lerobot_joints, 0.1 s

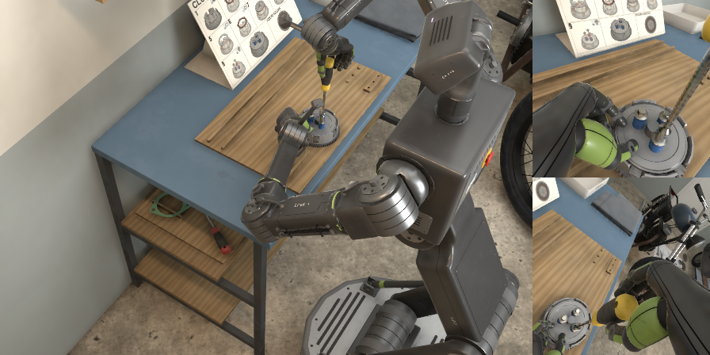R joints 123 29 -120 114 100 -104 163, 405 -209 273, 2 -1 -100, 1 -100 1, 33, tips 14 22 124, 21 72 126, 4 70 125, -13 64 122, -27 66 109. L joints 52 11 -84 85 -146 35 -101, 442 -182 57, -21 -62 -76, -94 33 -1, 10, tips 19 -28 124, 17 -63 125, 7 -44 73, -10 -41 65, -21 -39 59. Torso joints 466. Base. Camera -167 980 1434, 34 -53 -78, -84 -55 1
{"right_j1.pos": 122.9, "right_j2.pos": 29.4, "right_j3.pos": -120.5, "right_j4.pos": 114.2, "right_j5.pos": 100.4, "right_j6.pos": -103.7, "right_j7.pos": 163.5, "right_grip.pos": 35, "right_thumb_x.pos": 14.2, "right_thumb_y.pos": 22.4, "right_thumb_z.pos": 124.1, "right_index_x.pos": 21.4, "right_index_y.pos": 71.8, "right_index_z.pos": 125.7, "right_middle_x.pos": 4.3, "right_middle_y.pos": 69.6, "right_middle_z.pos": 125.0, "right_ring_x.pos": -12.8, "right_ring_y.pos": 64.4, "right_ring_z.pos": 121.7, "right_little_x.pos": -27.5, "right_little_y.pos": 66.0, "right_little_z.pos": 109.0, "left_j1.pos": 51.8, "left_j2.pos": 10.6, "left_j3.pos": -83.7, "left_j4.pos": 84.8, "left_j5.pos": -146.5, "left_j6.pos": 34.6, "left_j7.pos": -101.1, "left_grip.pos": 11, "left_thumb_x.pos": 18.9, "left_thumb_y.pos": -28.0, "left_thumb_z.pos": 124.3, "left_index_x.pos": 16.8, "left_index_y.pos": -63.0, "left_index_z.pos": 124.6, "left_middle_x.pos": 6.6, "left_middle_y.pos": -43.7, "left_middle_z.pos": 72.5, "left_ring_x.pos": -9.5, "left_ring_y.pos": -40.7, "left_ring_z.pos": 65.1, "left_little_x.pos": -21.3, "left_little_y.pos": -39.5, "left_little_z.pos": 58.6, "t1.pos": 466.1, "forward.pos": 0.0, "left.pos": 0.0, "turn_left.pos": 0.0}

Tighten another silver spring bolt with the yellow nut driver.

{"right_j1.pos": 122.8, "right_j2.pos": 29.4, "right_j3.pos": -120.4, "right_j4.pos": 114.0, "right_j5.pos": 100.4, "right_j6.pos": -103.7, "right_j7.pos": 163.1, "right_grip.pos": 52, "right_thumb_x.pos": 15.1, "right_thumb_y.pos": 13.9, "right_thumb_z.pos": 124.1, "right_index_x.pos": 21.4, "right_index_y.pos": 79.9, "right_index_z.pos": 125.7, "right_middle_x.pos": 4.3, "right_middle_y.pos": 78.6, "right_middle_z.pos": 125.0, "right_ring_x.pos": -12.7, "right_ring_y.pos": 78.0, "right_ring_z.pos": 121.7, "right_little_x.pos": -27.9, "right_little_y.pos": 79.6, "right_little_z.pos": 109.0, "left_j1.pos": 51.5, "left_j2.pos": 10.4, "left_j3.pos": -84.1, "left_j4.pos": 83.9, "left_j5.pos": -146.5, "left_j6.pos": 34.8, "left_j7.pos": -101.3, "left_grip.pos": 14, "left_thumb_x.pos": 15.6, "left_thumb_y.pos": -27.1, "left_thumb_z.pos": 124.4, "left_index_x.pos": 15.5, "left_index_y.pos": -66.3, "left_index_z.pos": 125.5, "left_middle_x.pos": 6.6, "left_middle_y.pos": -43.7, "left_middle_z.pos": 72.3, "left_ring_x.pos": -9.6, "left_ring_y.pos": -40.8, "left_ring_z.pos": 64.3, "left_little_x.pos": -21.3, "left_little_y.pos": -39.4, "left_little_z.pos": 58.3, "t1.pos": 465.8, "forward.pos": 0.0, "left.pos": -0.1, "turn_left.pos": 0.0}
